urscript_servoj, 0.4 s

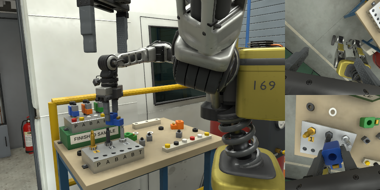R joints 98 31 -101 101 -84 83 77, 434 -98 163, -1 0 -100, -14 -99 0, 37. L joints 16 129 28 125 -32 97 -136, 226 257 412, 0 0 -100, 0 -100 0, 110. Torso joints 441. Base. Camera 0 643 391, 37 -91 -17, -93 -37 -2
servoj([1.7119, 0.5327, -1.7577, 1.7541, -1.4648, 1.4418, 1.3454]) # right
rq_move(168) # right
servoj([0.2767, 2.2588, 0.4850, 2.1879, -0.5651, 1.6964, -2.3735]) # left
rq_move(0) # left
set_torso([0.441])
set_base([0.000, 0.000, 0.0000])

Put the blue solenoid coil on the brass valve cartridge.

servoj([1.6817, 0.2824, -1.7452, 1.4044, -1.4366, 1.4501, 1.7072]) # right
rq_move(192) # right
servoj([0.2777, 2.2589, 0.4858, 2.1890, -0.5630, 1.6960, -2.3724]) # left
